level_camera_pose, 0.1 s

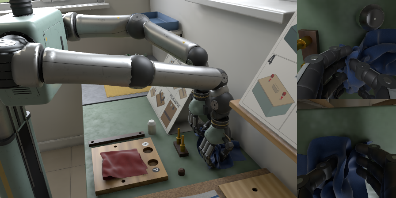R 213 644 806, -4 100 0, -96 -4 -27, 29, tips 0 -23 144, 23 23 146, 0 24 147, -23 23 146. L 175 589 917, 0 100 0, 98 0 19, 0, tips 0 13 144, 23 0 145, 0 -5 147, -23 4 144. Base. Camera 662, -2 43 90, 100 6 0
R553661452496600500404496473029t500500500i500500500m500500500r500500500 L544647479500600500598500519000t500500500i500500500m500500500r500500500 B500500500

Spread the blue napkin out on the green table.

R553662451495600499404495473023t500503501i500496500m500495500r500495500 Lt500493497i500501500m500508497r500501499
